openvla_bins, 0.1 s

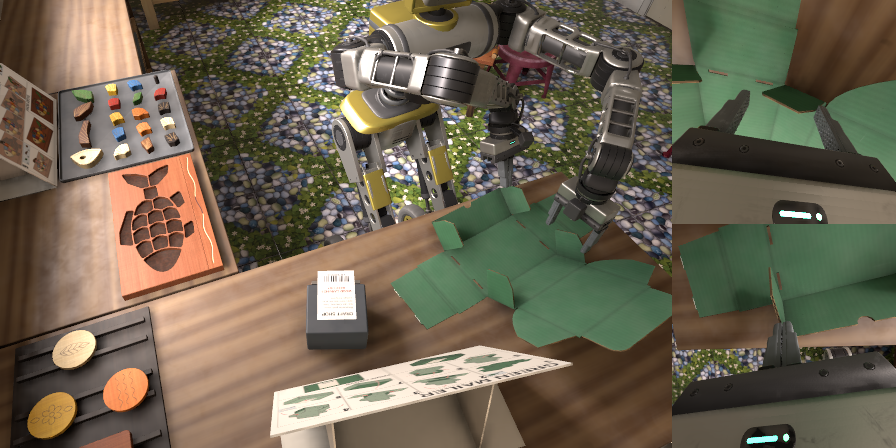R 420 -105 1116, 22 86 47, -86 39 -33, 0. L 519 20 1009, 1 66 75, 52 64 -57, 86. Base. Camera 867, 0 -64 -77

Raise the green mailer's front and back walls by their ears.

132 132 123 117 133 124 12 124 122 131 128 128 128 196 128 128 128
